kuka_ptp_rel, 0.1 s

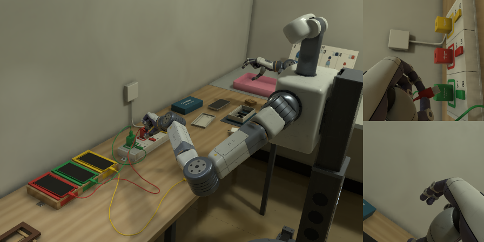R joints -21 42 53 114 90 -48 -32, 458 -521 221, 70 11 -70, 70 10 71, 69, tips 15 5 124, 23 88 126, 6 89 125, -10 40 66, -22 40 59. L joints 37 58 -45 115 30 -40 -8, 612 242 120, 67 22 -71, -52 82 -23, 3, tips 18 -33 107, 18 -58 108, 6 -45 62, -10 -43 55, -22 -42 50. Torso joints 656. Base. Camera -246 1421 894, 45 -78 -44, -85 -52 5

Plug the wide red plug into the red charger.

R: GRIP(68.5)
L: PTP_REL {A1 1.22, A2 -2.46, A3 -1.28, A4 -1.29, A5 -2.42, A6 -0.06, A7 -2.36}
L: GRIP(0.0)
